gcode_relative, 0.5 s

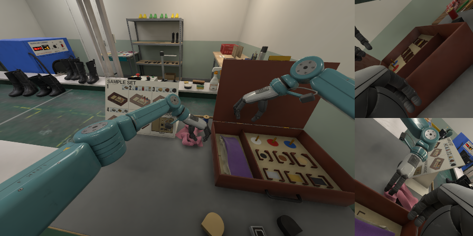R 558 -287 192, 0 0 -100, 39 92 0, 41, tips 15 19 124, 21 75 126, 4 75 126. L 553 -107 68, -3 -20 -98, 17 96 -21, 24, tips 15 -27 125, 21 -67 125, 4 -66 125. Base. Head 0 37. Camera 161 0 489, 80 0 -60, 0 -100 0

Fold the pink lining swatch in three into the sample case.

T1 G91 G1 X0.0 Y0.0 Z0.0 A0.0 B0.0 C0.0 S48.5
T1 M100 (thumb) -0.1 -2.3 0.0
T1 M100 (index) 0.1 2.3 0.0
T1 M100 (middle) -0.1 4.1 -0.5
T2 G91 G1 X0.3 Y-0.8 Z-8.1
